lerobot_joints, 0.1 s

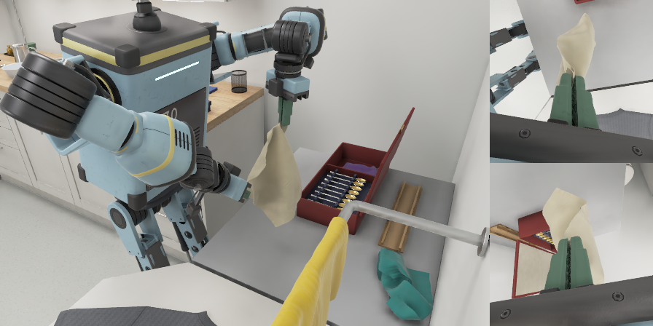R joints 131 37 -147 130 142 -2 -54, 343 -74 219, 9 71 -70, -99 14 2, 2. L joints 114 27 -87 108 108 -96 -33, 374 83 362, -4 1 -100, 91 -42 -4, 2. Torso joints 510. Base. Camera 747 -718 750, -45 73 -50, 86 51 -2
{"right_j1.pos": 130.8, "right_j2.pos": 36.8, "right_j3.pos": -146.9, "right_j4.pos": 129.8, "right_j5.pos": 141.9, "right_j6.pos": -1.7, "right_j7.pos": -53.7, "right_grip.pos": 2, "left_j1.pos": 114.5, "left_j2.pos": 27.2, "left_j3.pos": -87.3, "left_j4.pos": 107.7, "left_j5.pos": 108.2, "left_j6.pos": -95.9, "left_j7.pos": -33.3, "left_grip.pos": 2, "t1.pos": 510.5, "forward.pos": 0.0, "left.pos": 0.0, "turn_left.pos": 0.0}

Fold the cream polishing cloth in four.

{"right_j1.pos": 133.5, "right_j2.pos": 37.1, "right_j3.pos": -145.6, "right_j4.pos": 130.3, "right_j5.pos": 117.4, "right_j6.pos": -9.5, "right_j7.pos": -27.1, "right_grip.pos": 3, "left_j1.pos": 114.1, "left_j2.pos": 28.7, "left_j3.pos": -87.7, "left_j4.pos": 110.1, "left_j5.pos": 108.4, "left_j6.pos": -95.0, "left_j7.pos": -29.5, "left_grip.pos": 0, "t1.pos": 510.3, "forward.pos": -0.1, "left.pos": -0.1, "turn_left.pos": 0.0}
